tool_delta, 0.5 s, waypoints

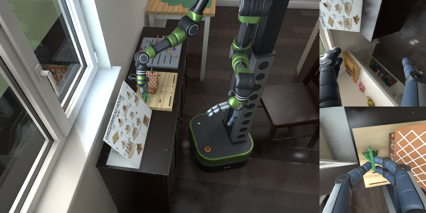R -164 1232 1187, 3 99 11, 17 -11 98, 2, tips 0 -9 145, 12 10 146, -12 10 146. L 246 1070 824, -65 73 -21, 74 67 4, 126, tips 0 75 145, 12 -74 147, -12 -74 147. Base. Camera 2161, -4 76 65, 100 5 0

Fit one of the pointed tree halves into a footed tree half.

R500500504500500500498t500508496i500495498m500494498 L500500500t500500500 B500500500
